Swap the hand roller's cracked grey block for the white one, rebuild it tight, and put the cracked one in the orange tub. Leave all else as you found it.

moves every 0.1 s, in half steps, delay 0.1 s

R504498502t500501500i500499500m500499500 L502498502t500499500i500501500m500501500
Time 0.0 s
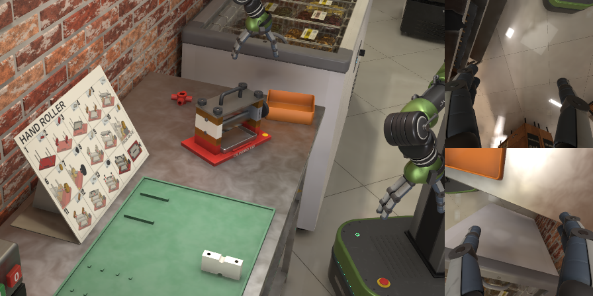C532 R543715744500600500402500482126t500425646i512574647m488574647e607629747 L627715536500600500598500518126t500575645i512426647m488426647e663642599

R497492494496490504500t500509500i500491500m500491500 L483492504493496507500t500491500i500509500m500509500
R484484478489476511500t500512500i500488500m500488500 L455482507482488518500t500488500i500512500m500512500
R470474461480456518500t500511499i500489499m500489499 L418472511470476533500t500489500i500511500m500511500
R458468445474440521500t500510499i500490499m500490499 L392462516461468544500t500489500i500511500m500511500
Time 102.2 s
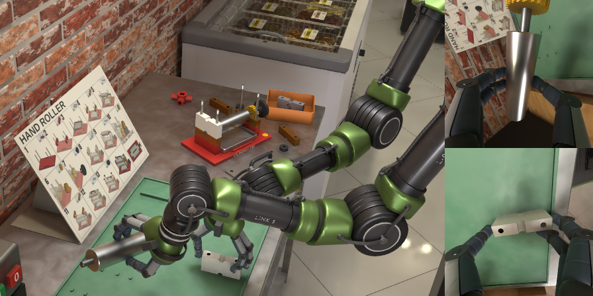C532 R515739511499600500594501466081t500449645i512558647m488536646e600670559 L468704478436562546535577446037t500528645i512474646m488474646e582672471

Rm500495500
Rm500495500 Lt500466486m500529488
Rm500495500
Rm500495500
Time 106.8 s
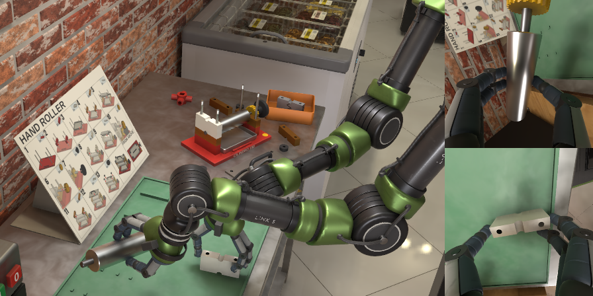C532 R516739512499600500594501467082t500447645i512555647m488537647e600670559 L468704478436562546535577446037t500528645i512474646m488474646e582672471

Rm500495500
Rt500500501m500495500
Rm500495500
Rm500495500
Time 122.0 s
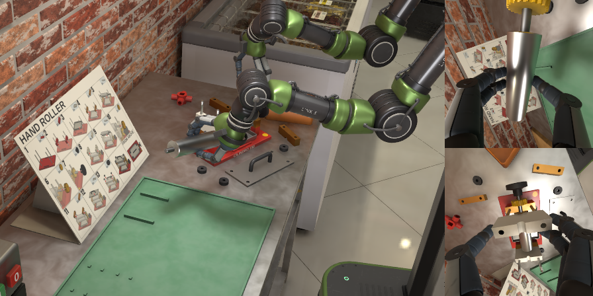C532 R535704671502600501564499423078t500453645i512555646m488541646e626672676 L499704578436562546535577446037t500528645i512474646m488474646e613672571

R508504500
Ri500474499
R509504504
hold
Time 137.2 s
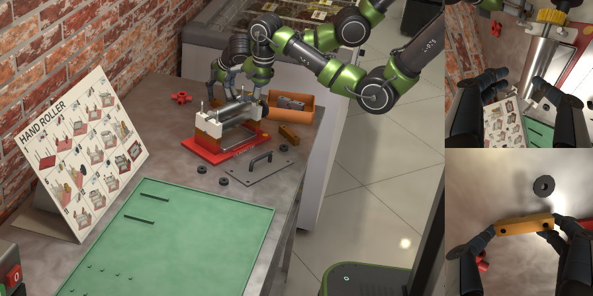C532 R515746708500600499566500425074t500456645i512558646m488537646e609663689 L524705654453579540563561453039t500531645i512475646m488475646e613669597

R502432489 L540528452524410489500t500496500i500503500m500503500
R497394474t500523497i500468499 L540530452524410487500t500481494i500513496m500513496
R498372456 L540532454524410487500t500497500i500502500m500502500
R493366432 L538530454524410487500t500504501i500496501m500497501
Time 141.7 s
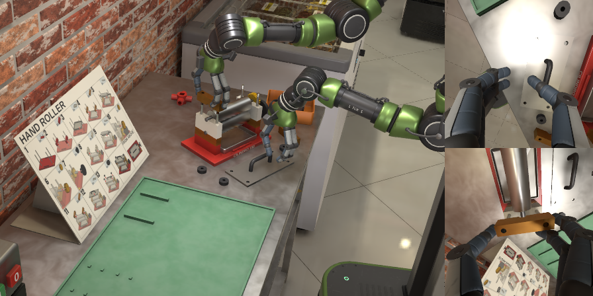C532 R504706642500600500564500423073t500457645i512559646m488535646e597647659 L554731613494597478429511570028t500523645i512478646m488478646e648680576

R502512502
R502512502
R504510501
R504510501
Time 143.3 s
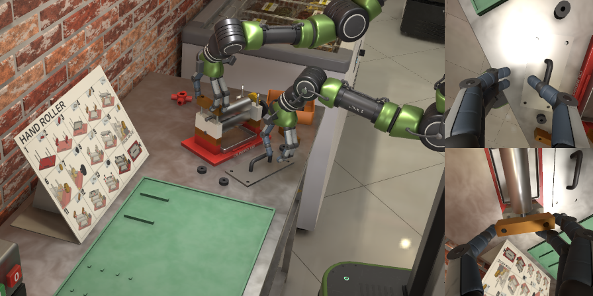C532 R504709642500600500564500423073t500457645i512560646m488535646e596647659 L554731613494597478429511570028t500523645i512478646m488478646e648680576

R504498499
R508496498
R508496500
R509496502
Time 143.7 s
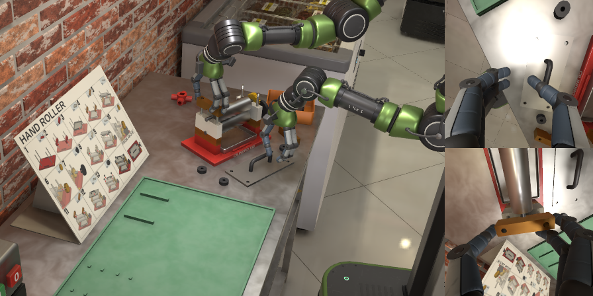C532 R504709642500600499564500423073t500457645i512560646m488535646e596647659 L554731613494597478429511570028t500523645i512478646m488478646e648680576

R507496505i500462498
R505496505
R503496506i500463499
R501496506i500465499
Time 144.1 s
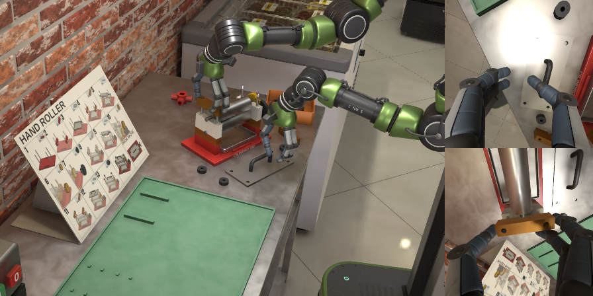C532 R504709642499600499564500423073t500457645i512559646m488535646e597648659 L553731613494597478429511570028t500523645i512478646m488478646e648680576

R501496504
R500496502
hold
hold
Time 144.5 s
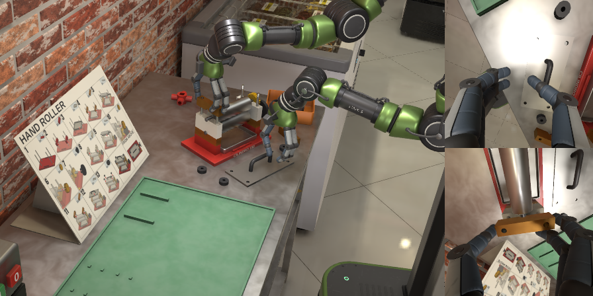C532 R504709642500600499564500423073t500458645i512560646m488535646e596647659 L554731612494597478429511570028t500523645i512478646m488478646e648680576

R504498501
R504502501
R504506501
R504508501
R504508501
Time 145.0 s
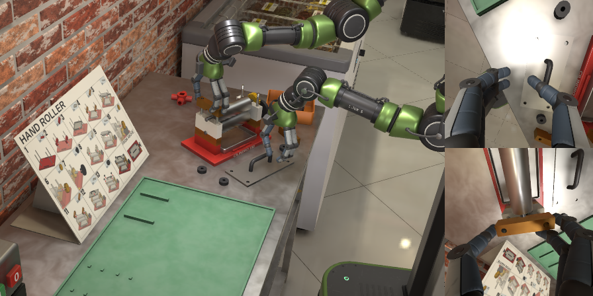C532 R504710642500600499564499423073t500458645i512560646m488535646e596647659 L554731613494597478429511570028t500523645i512478646m488478646e648680576

R504508501
R504508501
hold
hold
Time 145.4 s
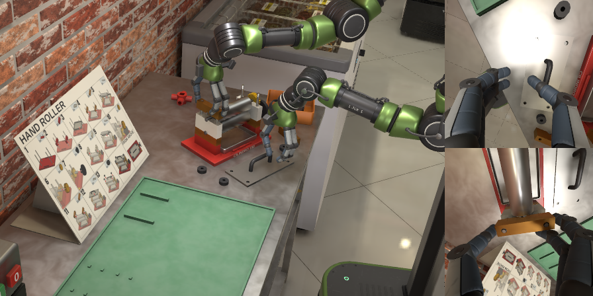C532 R504712642500600499564499423073t500458645i512560646m488535646e596647659 L554731613494597478429511570028t500523645i512478646m488478646e648680576

hold
hold
R504504501
R504512501
R504518501i500464499
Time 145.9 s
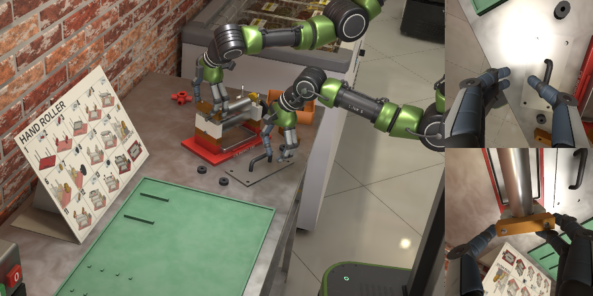C532 R504713642500600499564499423073t500457645i512560646m488535646e596647659 L554731613494597478429511570028t500523645i512478646m488478646e648680576

R504518501t500516498i500472501
R504512501t500506500i500491501m500499500
Rt500499500i500501500m500501500
Rt500498500i500502500m500503500
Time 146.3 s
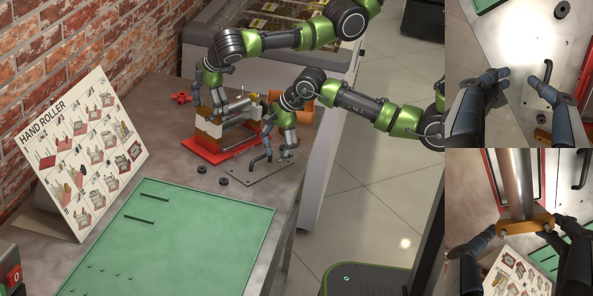C532 R504716642500600499564499423074t500456645i512560646m488535646e596646659 L554731613494597478429511570028t500523645i512478646m488478646e648680576

R503496504t500497500i500503500m500504500
Rt500496500i500504500m500506500
Rt500485500i500510500m500524500
Rt500484500i500511500m500531499
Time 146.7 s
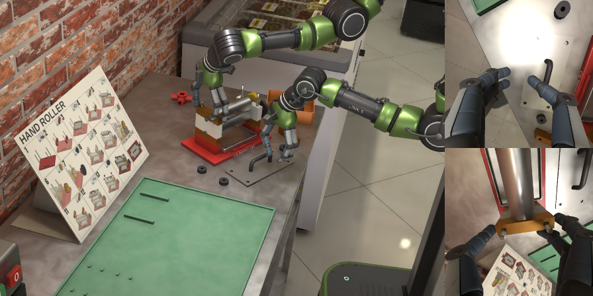C532 R504716642500600499564500423083t500452645i512565646m488539646e596646659 L554731613494597478429511570028t500523645i512478646m488478646e648680576

Rt500488500i500505501m500530498
Ri500498501m500520497
R504498499i500494501m500501500
R506498497i500493500m500492501
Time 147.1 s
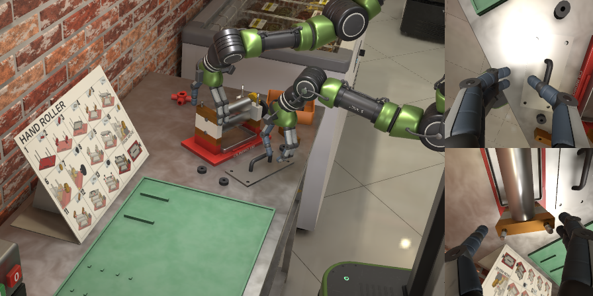C532 R504716642500600499564499423117t500438645i512571647m488572645e596646659 L554731613494597478429511570028t500523645i512478646m488478646e648680576

R507494497i500493500m500490502
R506480497i500494500m500494501
R504462499i500496500m500497501
R504444499
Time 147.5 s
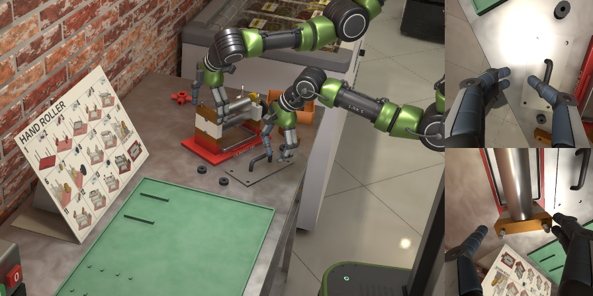C532 R504715641500600499564499423108t500438645i512563647m488563646e596647659 L554731613494597478429511570028t500523645i512478646m488478646e648680576

R509434504m500499500
R527432523500502500500
R551436545500504500500
R577454571500508500500
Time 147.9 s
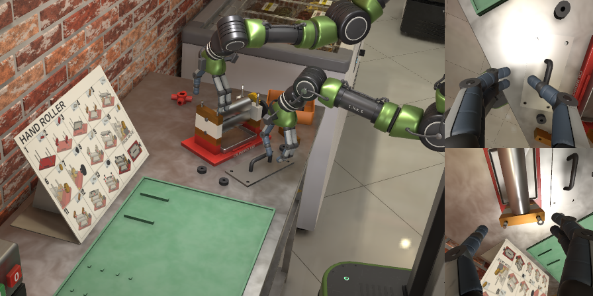C532 R506706643499600499564500423106t500438645i512561647m488561647e598649660 L554731613494597478429511570028t500523645i512478646m488478646e648680576

R596472587500508500500
R609488599500510500500
R612496605502510498500
R614500604502510498500
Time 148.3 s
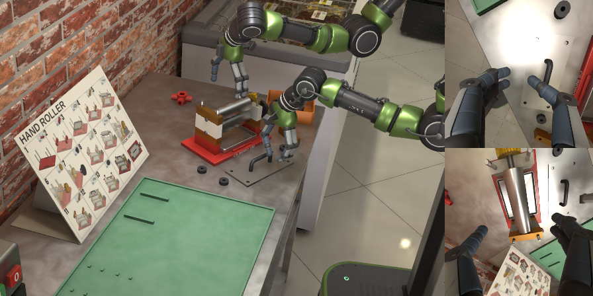C532 R519701655499600499561500421106t500438645i512561647m488561647e610661667 L554731613494597478429511570028t500523645i512478646m488478646e648680576

R615504602502512498500
R618516594502512498500
R622530583502512498500
R621554558500512500500
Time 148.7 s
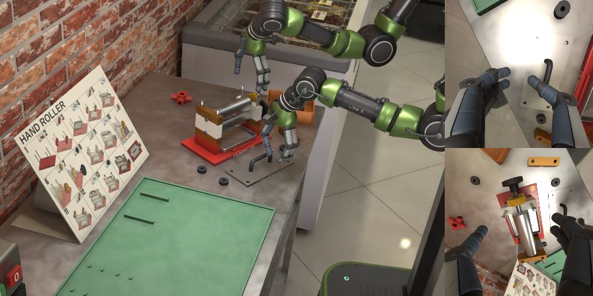C532 R536702670499600499556500417106t500438645i512561647m488561647e625671675 L554731613494597478429511570028t500523645i512478646m488478646e648680576

R616574533500514500500
R607594504500514500500
R597606484502512498500
R590614469502512498500
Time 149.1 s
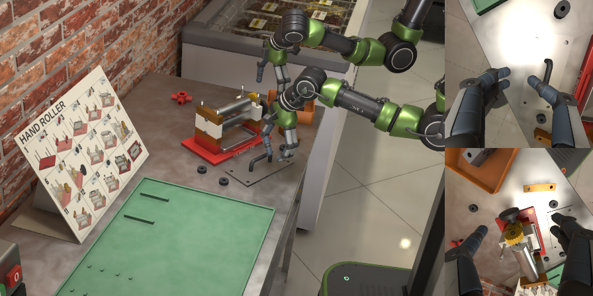C532 R553713675499600499550500413106t500438645i512561647m488561647e643678680 L554731613494597478429511570028t500523645i512478646m488478646e648680576

R585616463502510498500
R577602465500510500500
R563584470500508500500
R545556479
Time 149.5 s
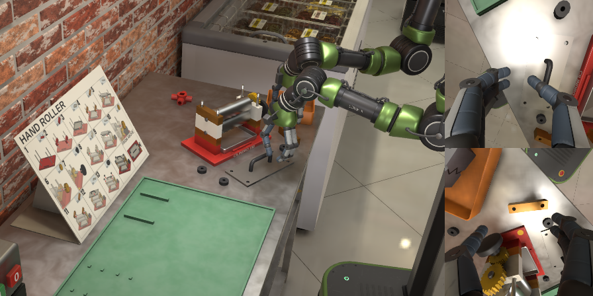C532 R566730670500600500545500411106t500438645i512561647m488561647e654679682 L554731613494597478429511570028t500523645i512478646m488478646e648680576

R524532489
R511516496
hold
hold
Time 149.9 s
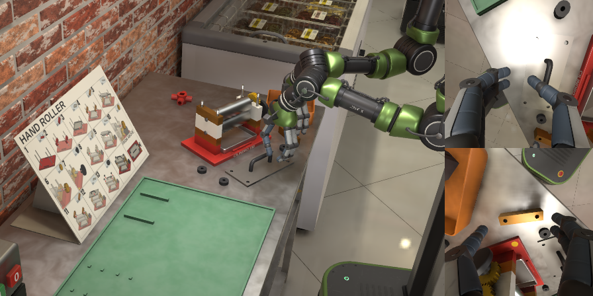C532 R570736668500600500544500410106t500438645i512561647m488561647e658680683 L554731613494597478429511570028t500523645i512478646m488478646e648680576

R502500500
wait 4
R500500498
hold
hold
hold
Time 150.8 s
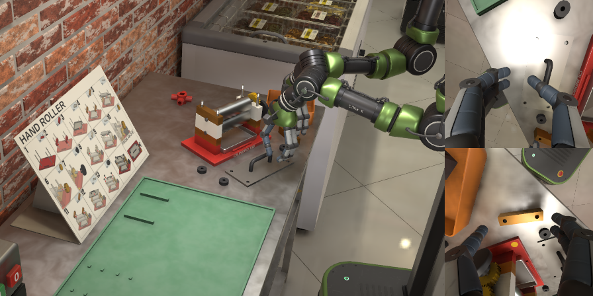C532 R570736668500600500544500410106t500438645i512561647m488561647e658680683 L554731613494597478429511570028t500523645i512478646m488478646e648680576

hold
R504518497
R503538495500498500500
R502554498
R498556502
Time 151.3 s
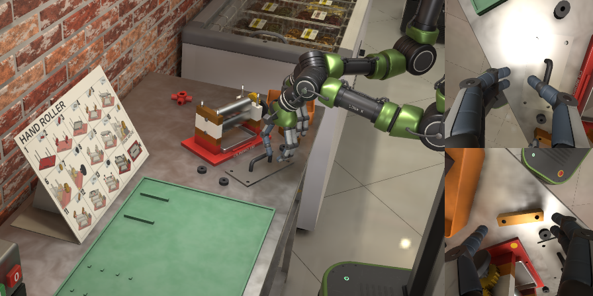C532 R570738668500600500544500410106t500438645i512561647m488561647e658680683 L554731613494597478429511570028t500523645i512478646m488478646e648680576

R499542504
hold
hold
Rt500505500i500496500m500496500
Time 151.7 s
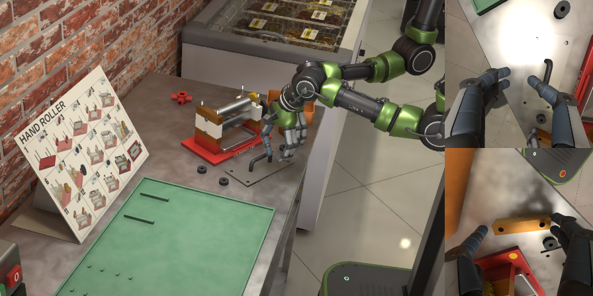C532 R569746668500600500544500410106t500438645i512561647m488561647e657680682 L554731613494597478429511570028t500523645i512478646m488478646e648680576

Rm500495500
Rt500505500i500495500m500495500
Rt500505500i500495500m500495500
Rt500506500i500495500m500495500
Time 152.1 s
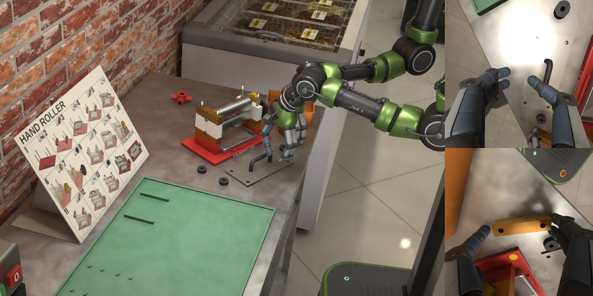C532 R569746668500600500544500410097t500443645i512557647m488556646e657680682 L554731613494597478429511570028t500523645i512478646m488478646e648680576

Rt500506500i500501500m500495500
Rt500506500m500495500
Rt500506500i500502500m500499500
Rt500504500i500497500m500497500
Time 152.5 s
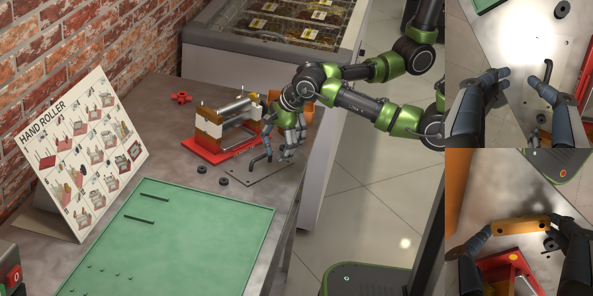C532 R569746668500600500544500410088t500449645i512557647m488552646e657680682 L554731613494597478429511570028t500523645i512478646m488478646e648680576

Rt500512500i500489501m500491501
R502500500t500520499i500482501m500484500
Rt500523498i500480501m500484500
Rt500525496i500474499m500487499
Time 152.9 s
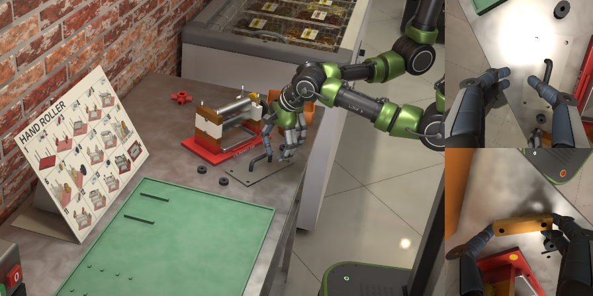C532 R569746668500600500544500410080t500453645i512557647m488544647e657680682 L554731613494597478429511570028t500523645i512478646m488478646e648680576

Rt500525495i500469498m500494499
Rt500524496i500467499m500498500
Ri500465498
R502500500i500467499
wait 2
R502468500500498502500
R498436498500494502500
